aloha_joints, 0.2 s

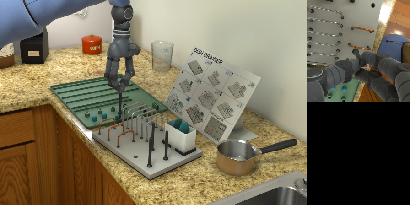R joints 122 41 -128 123 -72 18 -9, 609 -268 224, -13 -9 -99, -99 12 12, 0, tips 0 -8 176, 15 13 178, -15 3 175. Torso joints 843. Base. Camera -488 -1189 839, 74 52 -43, 59 -81 4
[2.128, 0.715, -2.226, 2.140, -1.253, 0.307, -0.150, 0.00, 0.000, -0.008, 0.176, 0.015, 0.013, 0.178, -0.015, 0.003, 0.175, 0.843, 0.000, 0.000, 0.000]

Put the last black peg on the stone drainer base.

[2.165, 0.807, -2.267, 2.193, -1.279, 0.286, -0.204, 0.00, 0.000, 0.005, 0.169, 0.015, -0.004, 0.171, -0.015, -0.001, 0.173, 0.844, 0.000, 0.000, 0.000]
